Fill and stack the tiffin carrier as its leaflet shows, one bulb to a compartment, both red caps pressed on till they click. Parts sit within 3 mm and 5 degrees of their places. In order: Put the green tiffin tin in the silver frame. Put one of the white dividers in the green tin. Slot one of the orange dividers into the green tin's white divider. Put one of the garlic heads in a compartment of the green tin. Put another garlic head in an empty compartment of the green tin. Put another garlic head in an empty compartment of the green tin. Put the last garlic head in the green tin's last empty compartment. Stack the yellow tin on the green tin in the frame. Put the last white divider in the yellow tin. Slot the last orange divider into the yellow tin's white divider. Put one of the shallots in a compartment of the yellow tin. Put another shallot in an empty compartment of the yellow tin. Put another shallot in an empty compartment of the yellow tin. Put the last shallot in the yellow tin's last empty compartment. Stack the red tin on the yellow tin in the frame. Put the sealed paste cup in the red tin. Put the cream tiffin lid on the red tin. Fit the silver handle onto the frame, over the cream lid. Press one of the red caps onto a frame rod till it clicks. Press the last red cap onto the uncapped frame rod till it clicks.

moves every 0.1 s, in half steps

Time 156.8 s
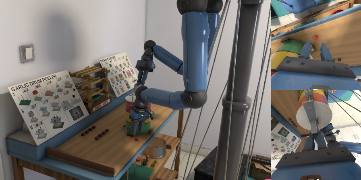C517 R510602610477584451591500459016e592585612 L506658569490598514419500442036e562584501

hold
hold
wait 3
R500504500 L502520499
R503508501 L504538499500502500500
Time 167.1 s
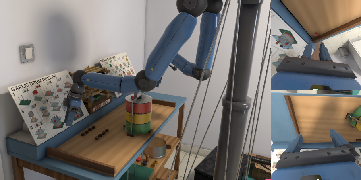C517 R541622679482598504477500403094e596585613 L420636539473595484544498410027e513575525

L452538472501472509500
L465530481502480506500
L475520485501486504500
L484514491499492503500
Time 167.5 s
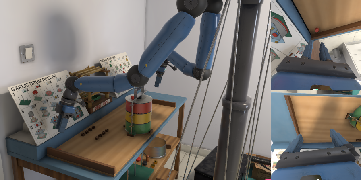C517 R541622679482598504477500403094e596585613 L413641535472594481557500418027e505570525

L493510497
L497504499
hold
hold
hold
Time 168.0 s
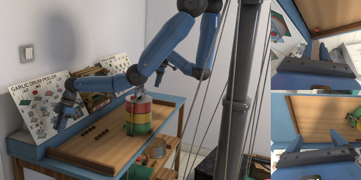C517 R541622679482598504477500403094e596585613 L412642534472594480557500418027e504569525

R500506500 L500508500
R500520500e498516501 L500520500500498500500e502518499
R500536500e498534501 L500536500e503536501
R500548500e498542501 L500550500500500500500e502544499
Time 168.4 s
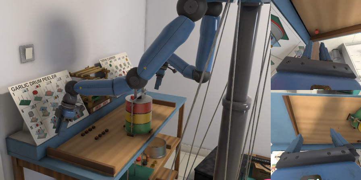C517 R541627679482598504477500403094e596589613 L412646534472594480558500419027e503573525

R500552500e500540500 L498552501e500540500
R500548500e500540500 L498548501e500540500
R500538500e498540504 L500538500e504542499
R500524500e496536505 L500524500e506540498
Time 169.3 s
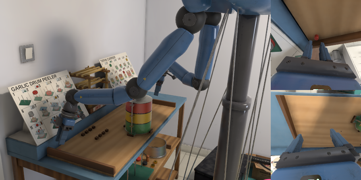C517 R541637679482598504477500403094e596600613 L412657534472594480558500418027e504584525

L501520502
L503538501
L504546499
L502544499
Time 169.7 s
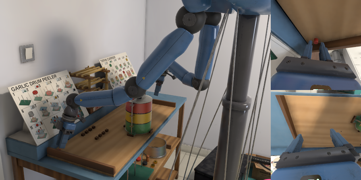C517 R541637679482598504477500403094e596600613 L413662535472594480558500418027e502583526

L500534500
L498522501
L500514500
hold
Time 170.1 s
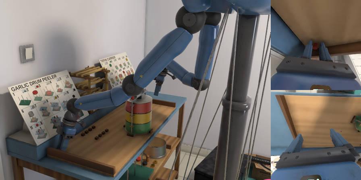C517 R541637679482598504477500403094e596600613 L413668534472594480558500418027e499581527

hold
L498502501500500500473
hold
hold
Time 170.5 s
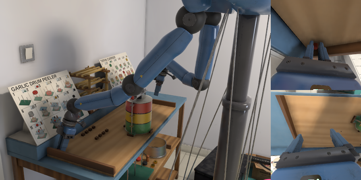C517 R541637679482598504477500403094e596600613 L413668535472594480558500418017e499581527

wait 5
L497504499
hold
hold
hold
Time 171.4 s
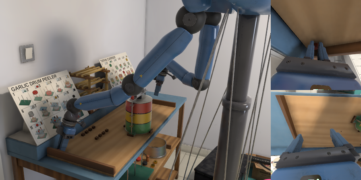C517 R541637679482598504477500403094e596600613 L413668535472594480558500418017e499581527

L499488503
L505470507500502500500
L518458519499508498500
L535452537501516497500
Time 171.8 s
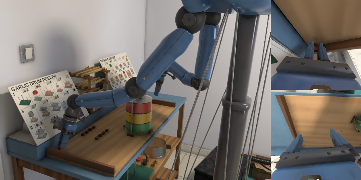C517 R541638679482598504477500403094e596600613 L414662537472594481555500417017e504584526

L550444555502522496500
L563436571501526494500
L569434576499528496500
L572436579502530496500
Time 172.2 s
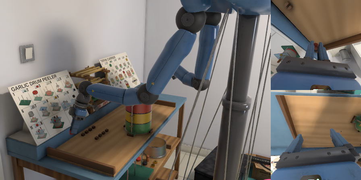C517 R541637679482598504477500403094e596600613 L425649549471595487541500409017e518591527

L573438581502530496500
L571440582502530496500
L571442585501530497500
L572444587502532499500
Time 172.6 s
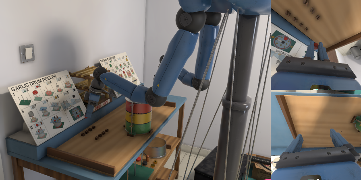C517 R541637679482598504477500403094e596600613 L443633569470595495516500401017e526594529

L573448588503532501500
L574450590503532501500
L574452590503532501500
L574454590501532502500
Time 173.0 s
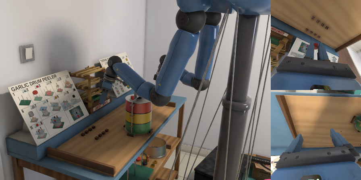C517 R541638679482598504477500403094e596600613 L459622588469595504492502400017e531595533

L575456592501532502500
L578460592502532503500
L580462591502532503500
L583464589502532503500
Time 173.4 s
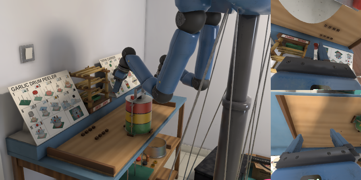C517 R541638679482598504477500403094e596600613 L474613606469594512471502404017e534593541

L588468585501530504500
L593474579501530504500
L598484564499528503500
L598492547500526500500
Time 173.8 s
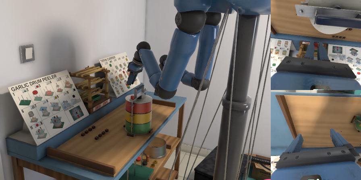C517 R541638679482598504477500403094e596600613 L497606625469593520447501415017e540591548

L590502521499520498500
L579512499498514497500
L559516486498508497500
L541516482499506498500
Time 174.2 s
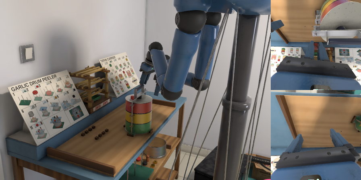C517 R541638679482598504477500403094e596600613 L513607628473594522438500421017e545593546

L524512486
R500502500 L513508491
L508504497
hold
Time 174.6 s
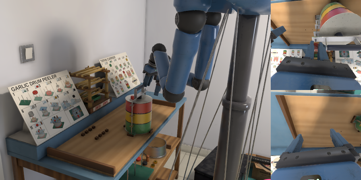C517 R541637679482598504477500403094e596600613 L518608625474594522437500423017e547594543

hold
hold
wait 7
L503504501497500499500
L504508499
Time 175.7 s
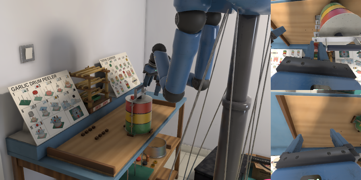C517 R541637679482598504477500403094e596600613 L519609625474594521437500423017e547594544

L503514501
L500518500
L500522500
L501524497
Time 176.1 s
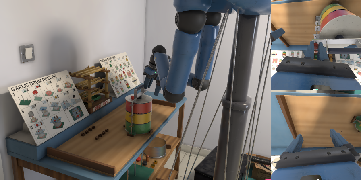C517 R541637679482598504477500403094e596600613 L519612625474594521437500422017e547594543

L501522497500502500500
L500528500
L498516501
L500516500
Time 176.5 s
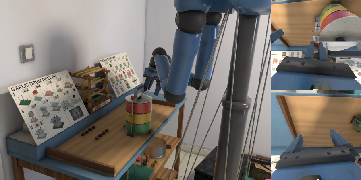C517 R541637678482598504477500403094e596600613 L519614625473594522436500423017e548595541

hold
hold
L500508500
L500502500
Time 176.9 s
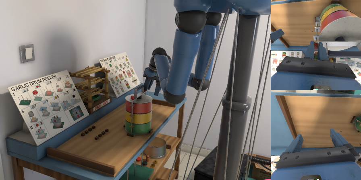C517 R541638679482598504477500403094e596600613 L519614625473594522436500423017e548595541

L500500500
L500498500
hold
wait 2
L500498500500500500510
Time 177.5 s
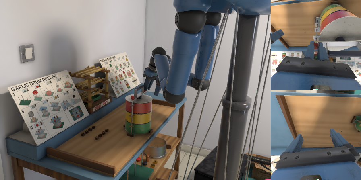C517 R541637679482598504477500403094e596600613 L519614625474594521436500423017e547595542

hold
hold
hold
hold
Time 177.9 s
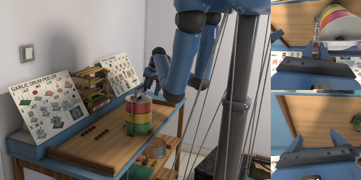C517 R541637679482598504477500403094e596600613 L519613625474594521436500423027e547595542

hold
L500494500
L500476500
L497458502502500503500
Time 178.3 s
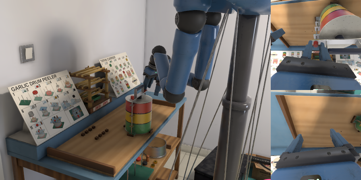C517 R541637679482598504477500403094e596600613 L519611625474594521436500423027e547594543

L491448501505498507500
L481444496508498509540
L467446487510500510540
L451456468511500512540
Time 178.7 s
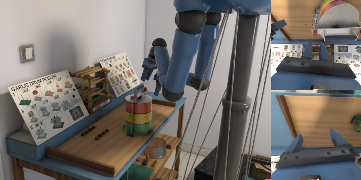C517 R541638679482598504477500403094e596600613 L514598624468591526437500423027e546593545

L439470447511498512540
L429486425508498509540
L426502410506498505540
L429514403504498502534
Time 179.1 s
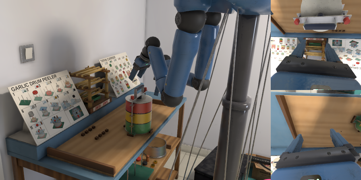C517 R541637679482598504477500403094e596600613 L499594608462587532437502422069e544597534

L432522401
L434528400
L435532399497498499500
L440536398496498498500
